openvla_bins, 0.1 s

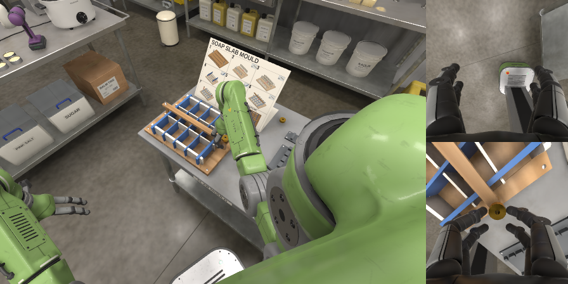R 55 -3 825, 0 57 82, 96 -23 16, 33, tips 18 -24 147, 18 24 147, -18 24 147, -18 -25 147. L -468 239 615, 0 57 82, 84 -45 31, 126, tips 18 74 147, 18 -74 147, -18 -74 147, -18 74 147. Base. Head -33 55. Camera 770, 0 -57 -82

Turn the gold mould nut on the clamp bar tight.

127 128 128 128 132 134 49 128 130 128 128 127 128 128 127 128 128 130 128 128 128 128 128 128 128 255 128 128 128 128 128 128 128 128 128 128 128 128 128 128 128 128 128
